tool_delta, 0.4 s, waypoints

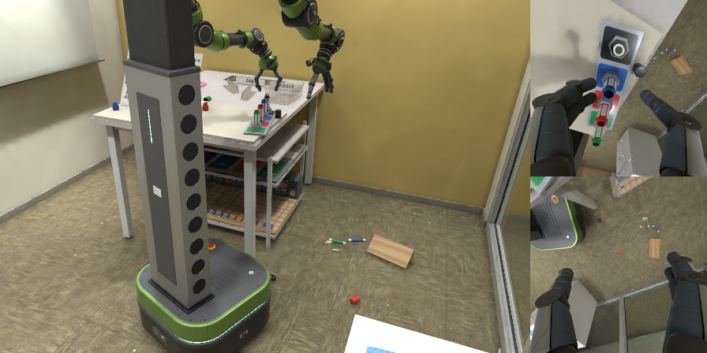R 242 484 1776, 0 100 0, 68 0 73, 126, tips 0 -75 146, 12 74 147, -12 74 147. L 23 521 1981, 0 100 1, 100 0 -2, 61, tips 0 40 145, 12 -38 146, -12 -38 147. Base. Camera 1437, 1 45 89, 100 -2 0

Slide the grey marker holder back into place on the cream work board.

R500500500 L471485514500499544501t500500500i500500500m500500500 B500500500
